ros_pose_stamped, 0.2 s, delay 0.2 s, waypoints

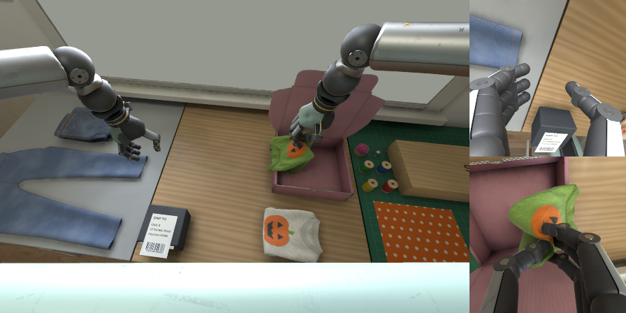R 529 -209 170, 2 12 -99, 16 98 12, 0, tips 0 -5 141, 23 1 143, 0 13 147, -23 1 143. L 517 288 132, 2 -13 -99, 14 -98 13, 50, tips 0 35 145, 23 -33 147, 0 -33 147, -23 -33 147. Base. Head 0 57. Camera 125 0 703, 54 0 -84, 0 -100 0
right_pose: {position: {x: 0.5291, y: -0.2086, z: 0.1698}, orientation: {x: 0.082, y: 0.995, z: 0.060, w: 0.006}}
right_gripper: {position: 0.0000}
right_thumb: {thumb_x: 0.0000, thumb_y: -0.0047, thumb_z: 0.1414}
right_index: {index_x: 0.0230, index_y: 0.0013, index_z: 0.1431}
right_middle: {middle_x: 0.0000, middle_y: 0.0130, middle_z: 0.1473}
right_ring: {ring_x: -0.0230, ring_y: 0.0013, ring_z: 0.1433}
left_pose: {position: {x: 0.5166, y: 0.2879, z: 0.1323}, orientation: {x: 0.995, y: 0.070, z: 0.004, w: 0.067}}
left_gripper: {position: 0.0497}
left_thumb: {thumb_x: 0.0000, thumb_y: 0.0347, thumb_z: 0.1452}
left_index: {index_x: 0.0230, index_y: -0.0327, index_z: 0.1467}
left_middle: {middle_x: 0.0000, middle_y: -0.0327, middle_z: 0.1467}
left_ring: {ring_x: -0.0230, ring_y: -0.0327, ring_z: 0.1465}
base: {forward: 0.0000, left: 0.0000, turn_left: 0.000}
head: {pan: -0.001, tilt: 0.999}

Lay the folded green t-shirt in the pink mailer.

right_pose: {position: {x: 0.5271, y: -0.2306, z: 0.1578}, orientation: {x: 0.082, y: 0.995, z: 0.060, w: 0.006}}
right_thumb: {thumb_x: 0.0000, thumb_y: 0.0067, thumb_z: 0.1352}
right_index: {index_x: 0.0230, index_y: -0.0007, index_z: 0.1421}
right_middle: {middle_x: 0.0000, middle_y: -0.0005, middle_z: 0.1418}
right_ring: {ring_x: -0.0230, ring_y: -0.0010, ring_z: 0.1421}
left_pose: {position: {x: 0.5164, y: 0.2881, z: 0.1321}, orientation: {x: 0.995, y: 0.070, z: 0.004, w: 0.068}}
left_gripper: {position: 0.0500}
left_thumb: {thumb_x: 0.0000, thumb_y: 0.0349, thumb_z: 0.1452}
left_middle: {middle_x: 0.0000, middle_y: -0.0327, middle_z: 0.1466}
base: {forward: -0.0008, left: 0.0005, turn_left: 0.000}
